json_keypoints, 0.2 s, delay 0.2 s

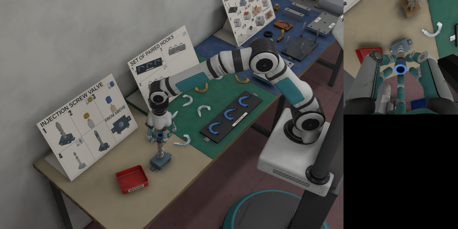R 576 276 183, 0 -1 -100, -100 3 0, 43, tips 0 -30 146, 28 -9 147, 17 24 146, -17 24 146, -28 -9 146. Base. Camera -34 1264 1512, 34 -61 -72, -87 -49 0
{"arm": {"points": [576.6, 276.7, 303.2, 607.9, 275.0, 183.1, 544.6, 277.1, 183.3], "thumb": [0.0, -29.7, 146.4], "index": [28.5, -8.9, 146.7], "middle": [17.3, 24.4, 146.5], "ring": [-17.3, 23.7, 146.0], "little": [-28.0, -9.0, 146.2]}, "base": [0.0, 0.0, 0.000]}

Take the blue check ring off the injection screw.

{"arm": {"points": [576.5, 276.3, 303.0, 601.5, 275.0, 183.0, 551.0, 276.6, 183.1], "thumb": [0.0, -22.0, 146.4], "index": [21.2, -6.9, 146.8], "middle": [12.6, 17.2, 146.5], "ring": [-13.3, 18.2, 146.6], "little": [-20.4, -6.4, 146.2]}, "base": [0.0, 0.1, 0.000]}
